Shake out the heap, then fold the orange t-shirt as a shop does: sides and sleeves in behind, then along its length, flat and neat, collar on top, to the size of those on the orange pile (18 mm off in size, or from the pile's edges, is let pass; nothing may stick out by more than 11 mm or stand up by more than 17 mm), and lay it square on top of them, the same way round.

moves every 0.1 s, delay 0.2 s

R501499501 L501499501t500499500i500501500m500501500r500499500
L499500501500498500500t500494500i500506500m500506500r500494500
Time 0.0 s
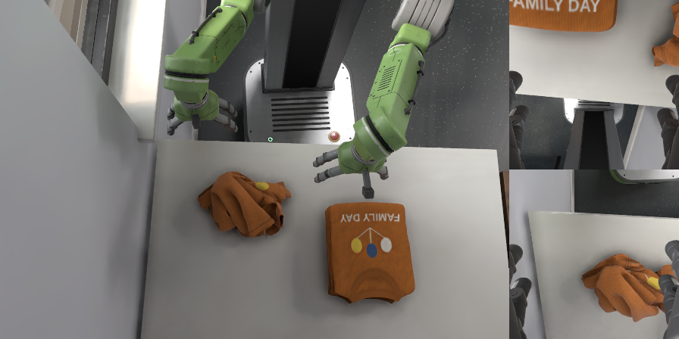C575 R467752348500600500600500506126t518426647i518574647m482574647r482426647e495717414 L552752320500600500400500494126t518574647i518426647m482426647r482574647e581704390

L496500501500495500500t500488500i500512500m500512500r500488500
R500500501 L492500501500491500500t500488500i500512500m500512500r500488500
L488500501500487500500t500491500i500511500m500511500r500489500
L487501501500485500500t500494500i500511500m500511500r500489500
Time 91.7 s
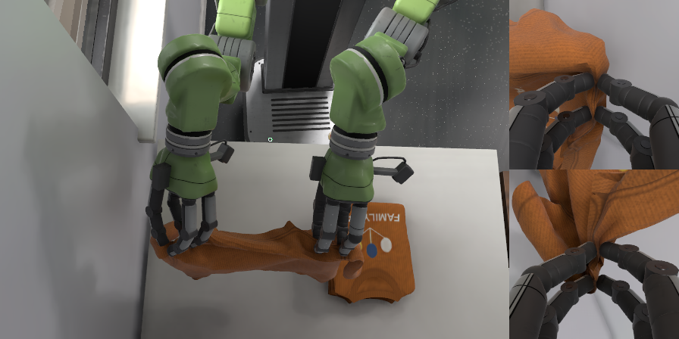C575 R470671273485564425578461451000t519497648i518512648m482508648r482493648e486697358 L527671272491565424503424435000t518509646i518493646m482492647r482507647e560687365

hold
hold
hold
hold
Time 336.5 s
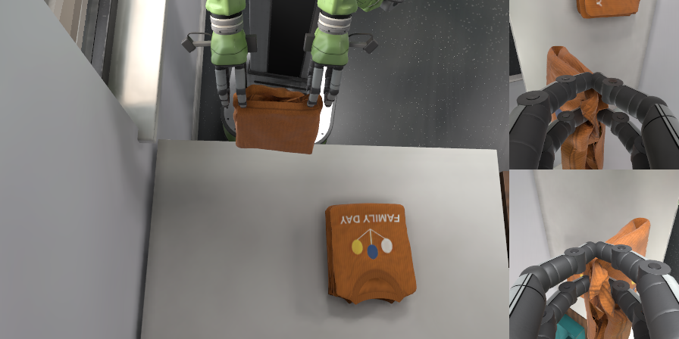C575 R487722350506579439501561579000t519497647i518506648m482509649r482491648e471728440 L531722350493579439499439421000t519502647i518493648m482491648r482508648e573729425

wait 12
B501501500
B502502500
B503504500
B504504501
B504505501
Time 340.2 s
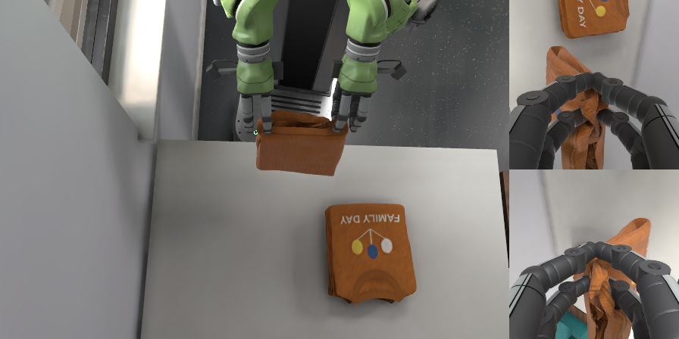C575 R500721335506579439500561579000t519497647i518506648m482509649r482491648e483728425 L544722336493579439500439421000t519502647i518493648m482491648r482508648e585729412

B501501500
B502502500
B503504501
B504504501
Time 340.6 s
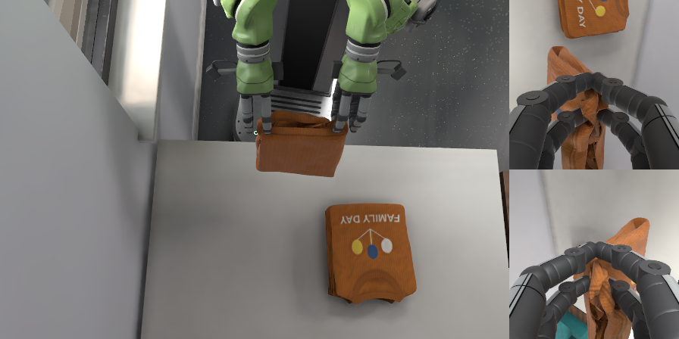C575 R500721335507579439500561579000t519497647i518506648m482509649r482491648e483728425 L544721336493579439500439421000t519502647i518493648m482491648r482508648e585729412

B505505501
R501500500 B505506500
B505507500
B506507500
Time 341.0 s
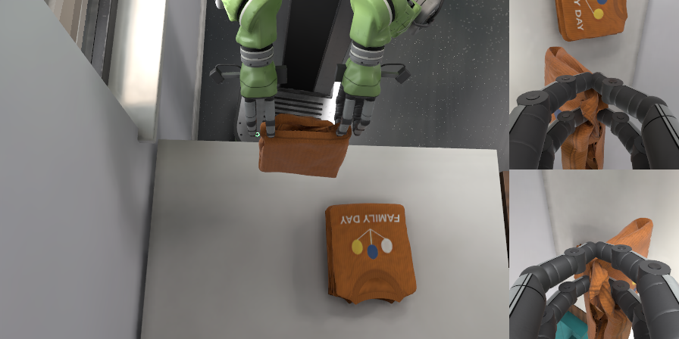C575 R502721333507579439500561579000t519497647i518506648m482509649r482491648e484728423 L546722334493579439500439421000t519502647i518493648m482491648r482508648e586729410

B507507501
B507508501
B507508501
B507508501
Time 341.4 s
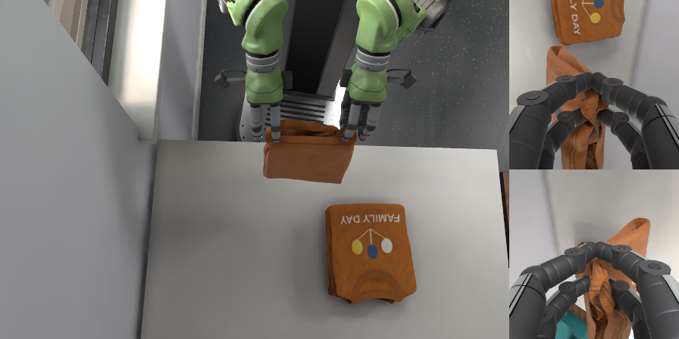C575 R505721330507579439500561579000t519497647i518506648m482509649r482491648e487728419 L549722331493579439500439421000t519502647i518493648m482491648r482508648e590729406

B508508501
B508508501
B507508500
B506508500
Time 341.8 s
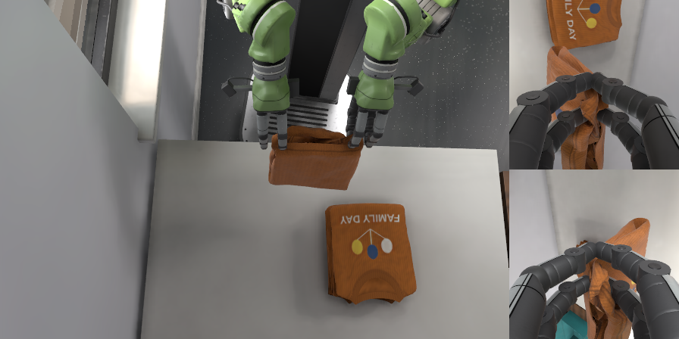C575 R508721326507579439500561579000t519497647i518506648m482509649r482491648e490728417 L552722328494579439500439421000t519502647i518493648m482491648r482508648e592729404

B506507501
B506506501
B505506501
B504505500
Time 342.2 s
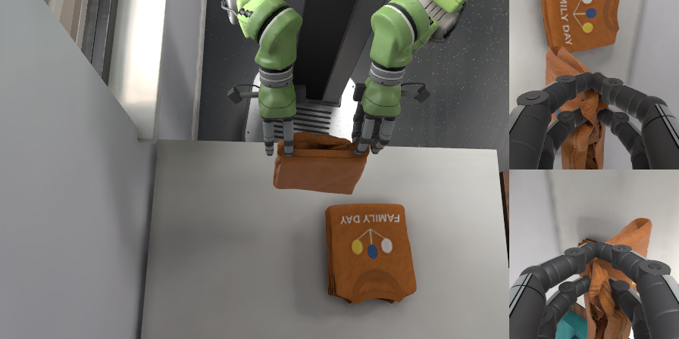C575 R511721323507579439500561579000t519497647i518506648m482509649r482491648e493728413 L555722324494579439501439421000t519502647i518493648m482491648r482508648e595729400

B503504500
B503503500
hold
hold
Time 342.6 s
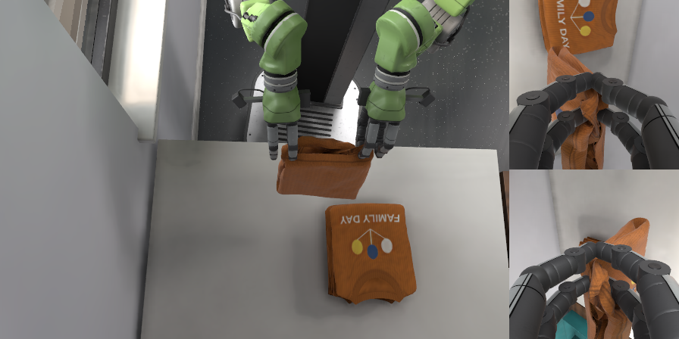C575 R512722321507579439500561579000t519497647i518506648m482509649r482491648e494728411 L556722323494579439501439421000t519502647i518493648m482491648r482508648e596729399

B501501500
hold
B502502500
B502503501
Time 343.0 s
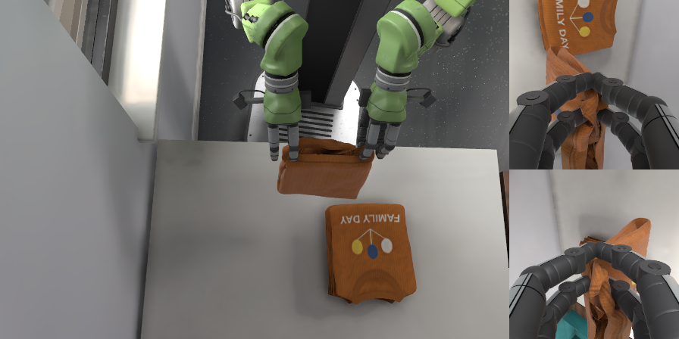C575 R512721321507579439500561579000t519497647i518506648m482509649r482491648e495728410 L557722322494579439500439421000t519502647i518493648m482491648r482508648e597729398

B504504501
B505505500
B505506500
B505507501
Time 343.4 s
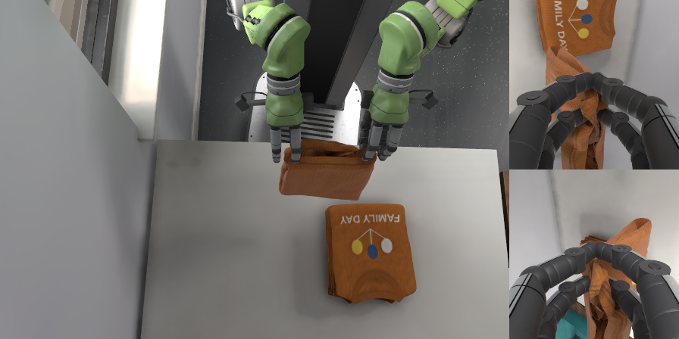C575 R514721319507579439500561579000t519497647i518506648m482509649r482491648e496728409 L558721321494579439501439421000t519502647i518493648m482491648r482508648e598729396

B506507501
B507507501
B507508500
B507508501
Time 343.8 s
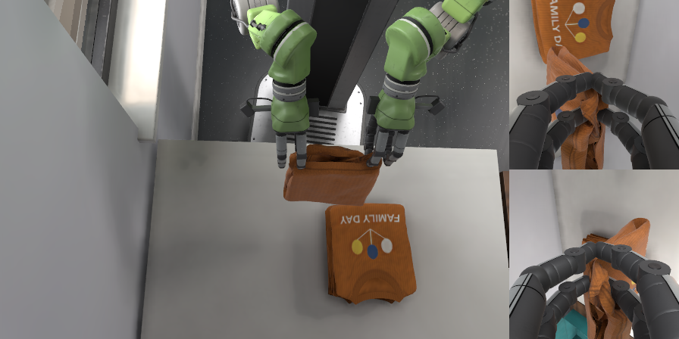C575 R516721317507579439499561579000t519497647i518506648m482509649r482491648e498728407 L561722318494579439501439421000t519502647i518493648m482491648r482508648e600729395

B508508501
B508508501
B507508500
B506508500
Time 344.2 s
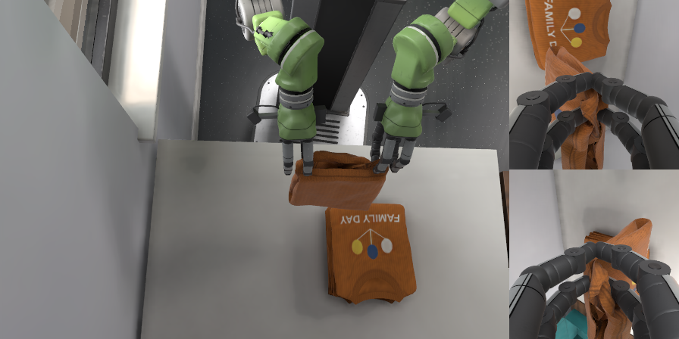C575 R520721313507579439499561579000t519497647i518506648m482509649r482491648e502728402 L564722314494579439501439421000t519502647i518493648m482491648r482508648e604729390

B506508501
B506507501
B506506501
B505505500
